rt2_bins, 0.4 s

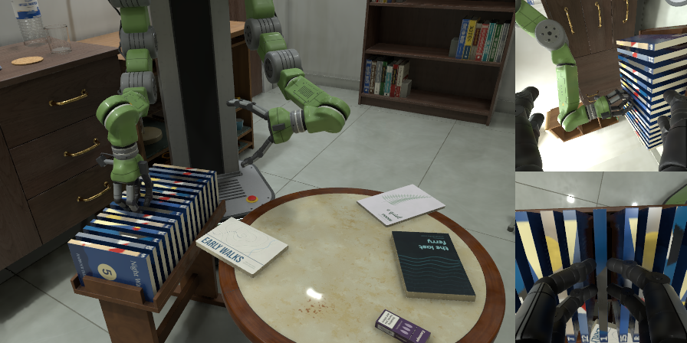R 495 -288 543, 1 0 -100, -81 59 -1, 11, tips 18 -13 147, 18 14 146, -18 15 146, -18 -12 145. L 467 6 689, -43 -88 -23, 32 8 -94, 126, tips 19 83 141, 18 -83 142, -18 -83 141, -18 83 141. Base. Camera 1478 -254 1150, -84 26 -49, 31 95 -4

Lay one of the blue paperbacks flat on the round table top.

0 128 128 131 128 128 128 255 128 152 112 128 92 103 128 92 102 128 163 103 128 128 128 128 128 128 0 128 128 128 128 128 128 128 128 128 128 128 128 128 128 128
